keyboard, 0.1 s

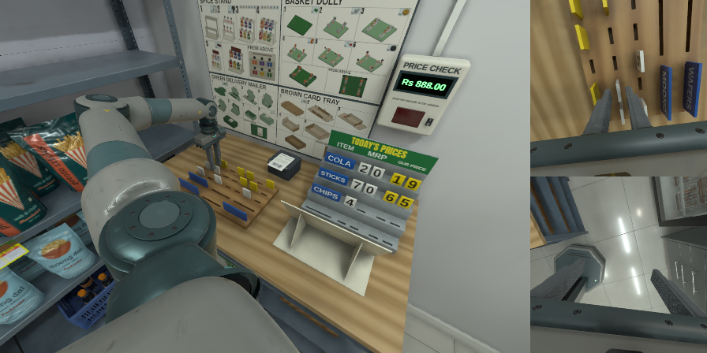R 552 286 -196, 0 100 0, 54 0 -84, 128. L -224 568 745, -1 100 -1, -54 -1 -84, 27. Base. Head 57 41. Camera 637, 0 65 76, 100 0 0

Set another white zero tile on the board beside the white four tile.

L> f3
